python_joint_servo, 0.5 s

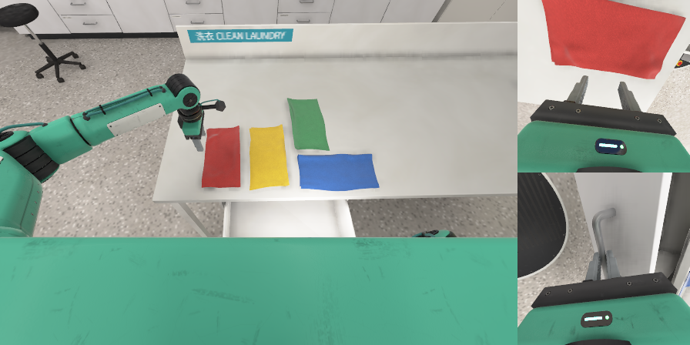R joints 23 30 -120 117 -28 -98 24, 184 -105 706, 62 0 -78, 78 2 62, 12. L joints 61 39 -76 94 67 -87 -35, 595 203 890, 0 0 -100, -100 -3 0, 58. Torso joints 719. Base. Head 0 60. Camera 121 1 1493, 50 0 -87, 0 -100 0
right.servo_j([0.410, 0.520, -2.099, 2.048, -0.492, -1.705, 0.423])
right.gripper.move(0.012)
left.servo_j([1.064, 0.680, -1.320, 1.644, 1.176, -1.522, -0.619])
left.gripper.move(0.058)
torso.move(0.719)
base.move(0.000, 0.000, 0.000)
head.move(0.001, 1.049)

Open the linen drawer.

right.servo_j([0.388, 0.524, -2.102, 2.057, -0.488, -1.701, 0.428])
right.gripper.move(0.000)
head.move(0.001, 1.046)
